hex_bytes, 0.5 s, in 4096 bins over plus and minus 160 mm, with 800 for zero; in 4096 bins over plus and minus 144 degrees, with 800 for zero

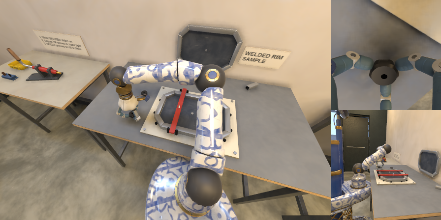R -172 539 406, 0 100 1, -30 1 -95, 35, tips 0 -29 132, 21 12 133, -21 12 133. Base. Camera 561, 0 77 64, 100 0 0

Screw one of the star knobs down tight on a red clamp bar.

AC76984287FB80075BDC080080D7FA7F37EF7F780D7EA7EF800800800
